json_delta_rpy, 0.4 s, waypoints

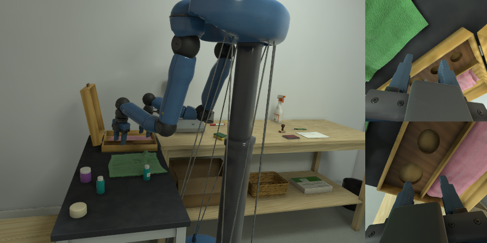R 485 -51 93, 20 -10 -97, 97 -9 21, 48. L 526 121 82, 21 -10 -97, 97 -8 22, 48. Base. Camera -426 1112 553, 47 -85 -25, -86 -50 5

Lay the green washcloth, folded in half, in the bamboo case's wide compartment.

{"right": {"position": {"x": -23.4, "y": 67.3, "z": -13.0}, "rotation": {"roll": 1.6, "pitch": 6.2, "yaw": 24.4}}, "left": {"position": {"x": -115.4, "y": 65.8, "z": -14.2}, "rotation": {"roll": 1.7, "pitch": 6.8, "yaw": 24.9}}, "base": {"forward": 0.0, "left": -0.1, "turn_left": 0.0}}
